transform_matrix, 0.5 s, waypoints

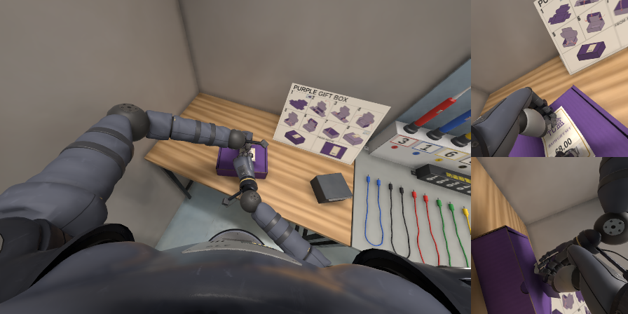R 471 -2 112, 71 -19 -68, 66 52 55, 0, tips 15 42 124, 21 54 125, 4 51 125, -12 47 121, -28 50 109. L 552 -19 90, -2 -12 -99, -98 18 0, 0, tips 15 -41 124, 21 -52 126, 4 -49 124, -13 -51 121, -28 -53 109. Base. Head 5 59. Camera 117 6 723, 52 4 -86, 9 -100 0
right matrix: -0.248 0.658 0.711 0.471 0.833 0.520 -0.189 -0.002 -0.494 0.546 -0.677 0.112; gripper: 0.000; thumb: 0.015 0.042 0.124; index: 0.021 0.054 0.125; middle: 0.004 0.051 0.125; ring: -0.012 0.047 0.121; little: -0.028 0.050 0.109
left matrix: -0.178 -0.984 -0.018 0.552 -0.977 0.179 -0.116 -0.019 0.117 -0.003 -0.993 0.090; gripper: 0.000; thumb: 0.015 -0.041 0.124; index: 0.021 -0.052 0.126; middle: 0.004 -0.049 0.124; ring: -0.013 -0.051 0.121; little: -0.028 -0.053 0.109
base: 0.000 0.000 0.000
head: 0.087 1.027

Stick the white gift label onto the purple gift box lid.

right matrix: -0.249 0.658 0.711 0.471 0.833 0.520 -0.189 -0.002 -0.494 0.545 -0.678 0.112; gripper: 0.018; thumb: 0.015 0.028 0.124; index: 0.021 0.062 0.125; middle: 0.004 0.062 0.125; ring: -0.012 0.062 0.122; little: -0.027 0.062 0.109
left matrix: -0.167 -0.986 -0.015 0.551 -0.979 0.168 -0.115 -0.018 0.116 -0.005 -0.993 0.088; gripper: 0.001; thumb: 0.015 -0.046 0.123; index: 0.021 -0.048 0.125; middle: 0.004 -0.049 0.125; ring: -0.013 -0.051 0.122; little: -0.028 -0.054 0.109
base: 0.000 0.000 -0.001
head: 0.099 1.014
